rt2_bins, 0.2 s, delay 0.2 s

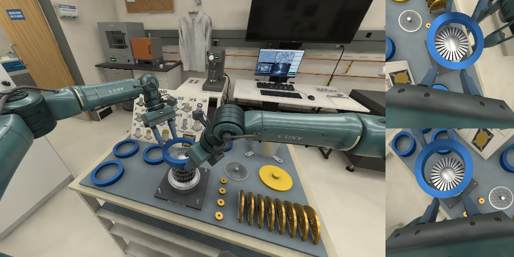R 434 73 200, 25 37 -90, 82 -57 0, 53. L 515 191 203, -25 -36 -90, -83 56 1, 52. Base. Head 11 34. Camera 116 17 548, 81 16 -57, 20 -98 0

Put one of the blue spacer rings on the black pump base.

0 128 127 127 128 128 128 137 129 126 127 128 128 128 139 128 128 128 128 128
